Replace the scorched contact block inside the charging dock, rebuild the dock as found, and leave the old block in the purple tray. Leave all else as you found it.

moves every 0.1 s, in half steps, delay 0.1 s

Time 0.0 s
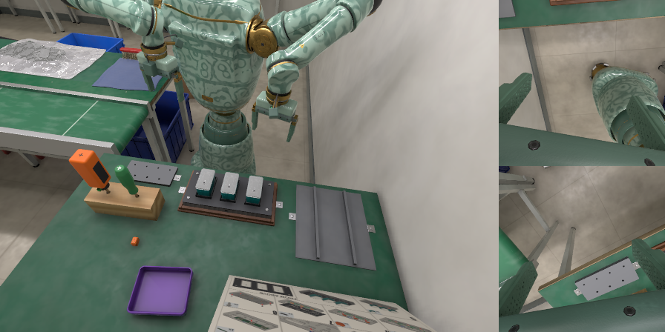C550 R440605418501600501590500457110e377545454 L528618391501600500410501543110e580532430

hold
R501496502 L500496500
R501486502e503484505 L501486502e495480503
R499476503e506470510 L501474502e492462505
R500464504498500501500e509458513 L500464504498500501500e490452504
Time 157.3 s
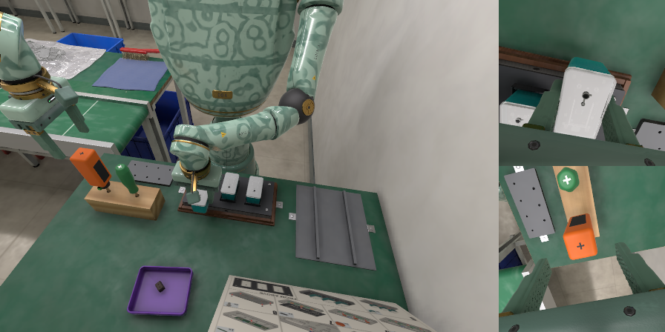C550 R410589342500600500487500401075e360513390 L479634337500600499401500514042e538581375

L499510577
L501508554
L499504529
L499500510
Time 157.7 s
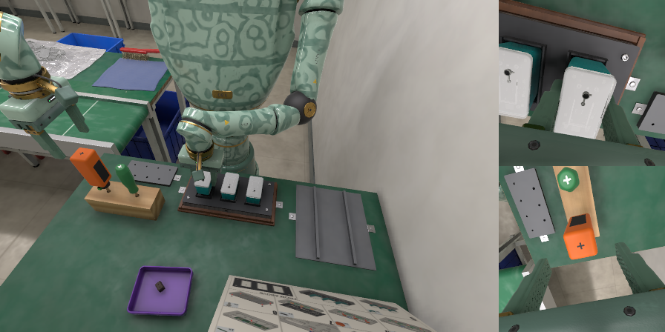C550 R410588342500600500487500401075e360513390 L479635350500600499401500514042e543587383

hold
hold
L500498500500498500500
hold
L501500502500500500500
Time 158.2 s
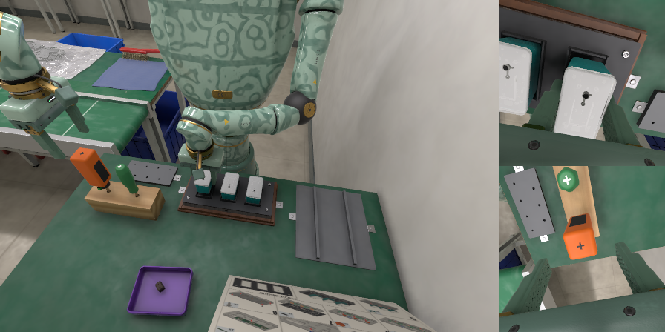C550 R410588342500600500487500401075e360513390 L479635351500600500401500513042e543588383

hold
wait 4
L500506500500502500500
L501514502
L501516502500502500500
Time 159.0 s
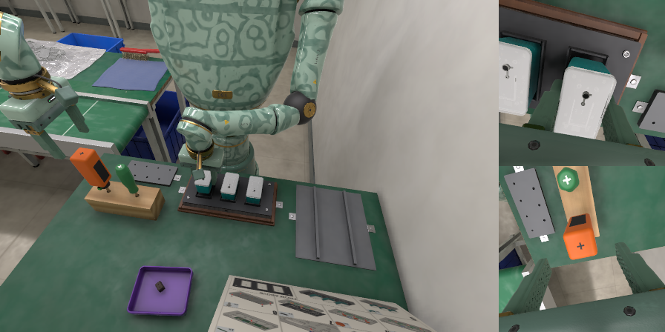C550 R410588342500600500487500401075e360513390 L479636352500600500401500514042e543588384

L503514501
L501514502
L500514500
L500508500
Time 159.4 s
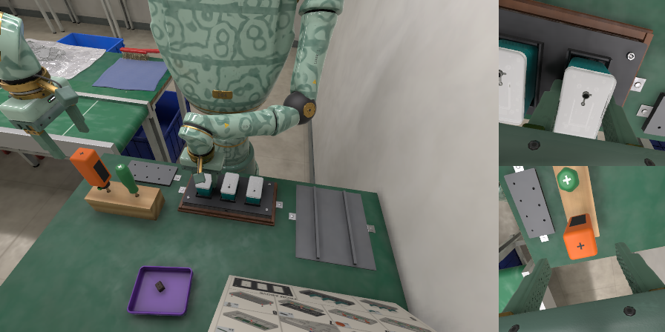C550 R410588342500600500487500401075e360513390 L479640352500600500401500515042e543588384

hold
hold
L501502502500500500518
hold
hold
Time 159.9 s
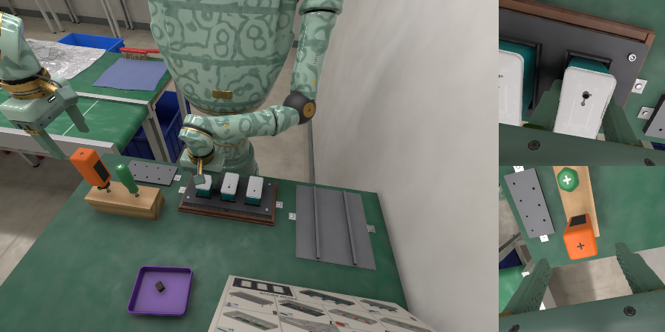C550 R410589342500600500487500401075e360513390 L479641352500600500401500515050e543588384

hold
L500490500
L500476500
L500456500
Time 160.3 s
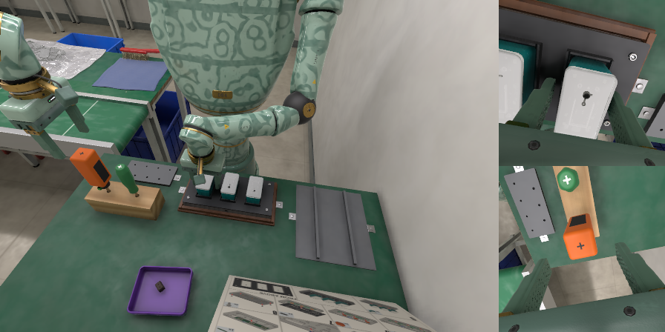C550 R410589342500600500487500401075e360513390 L479640352500600500401500515060e543588384

L500438500
L500430500
L500430500
L500440500
